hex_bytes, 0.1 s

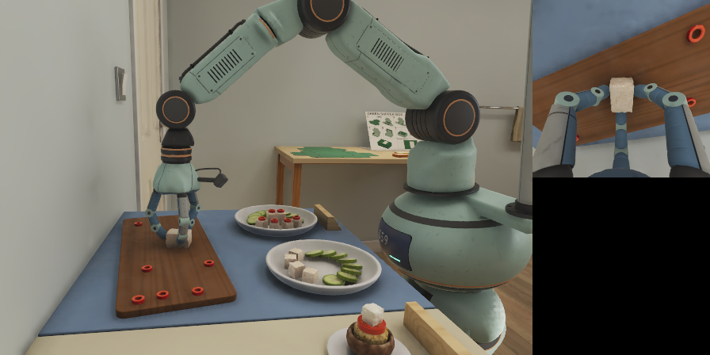R -176 270 725, -1 100 0, -53 -1 -85, 39, tips 0 -26 147, 24 14 146, -24 14 146. Base. Camera 309, 1 20 98, 100 -3 0

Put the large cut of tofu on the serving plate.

800800800800800800C978007E980181480E80180E7F7800800800800
